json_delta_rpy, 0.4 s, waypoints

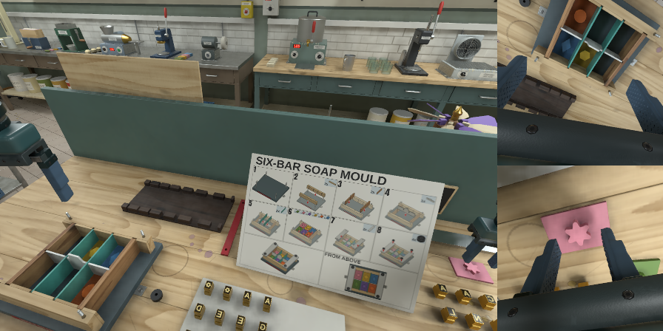R 467 -581 48, 0 0 -100, -27 -96 0, 46. L 422 371 316, 1 0 -100, 0 100 0, 110. Base. Head 0 36. Camera 117 0 594, 81 0 -59, 0 -100 0

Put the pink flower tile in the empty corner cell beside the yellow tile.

{"right": {"position": {"x": -0.7, "y": 3.4, "z": -28.1}, "rotation": {"roll": 0.0, "pitch": 0.4, "yaw": 0.5}}, "left": {"position": {"x": -0.2, "y": 0.0, "z": 0.1}}}
